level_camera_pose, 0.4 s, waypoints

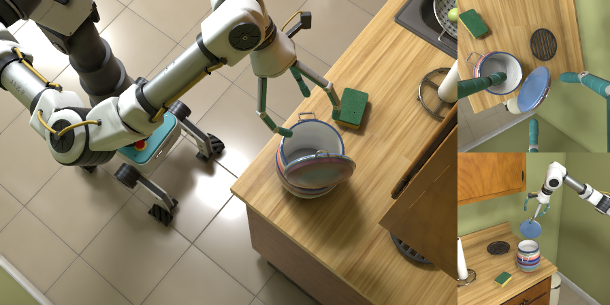R 87 984 431, 43 86 -29, 5 -34 -94, 93, tips 0 -54 200, 45 26 200, -46 26 200. Camera 1375, -6 94 34, 100 7 0
R522746358543586471505466406093t500500500i500500500m500500500

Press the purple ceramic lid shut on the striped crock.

R527750356535587464500462407099t500498500i503502500m497502500
